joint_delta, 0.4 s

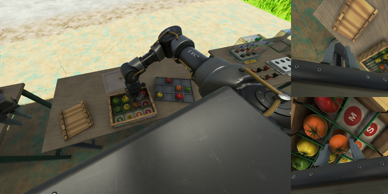R joints 83 16 -114 106 -67 -13 56, 430 -121 78, 0 0 -100, -83 -56 0, 48. L joints 123 51 -124 117 -74 15 -5, 461 370 308, 0 0 -100, 40 -92 0, 26. Torso joints 850. Base. Head -28 59. Camera 110 -31 709, 45 -23 -86, -46 -89 0

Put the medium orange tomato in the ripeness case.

R467494482460527479466515 L499500500500501499500500 B500500500
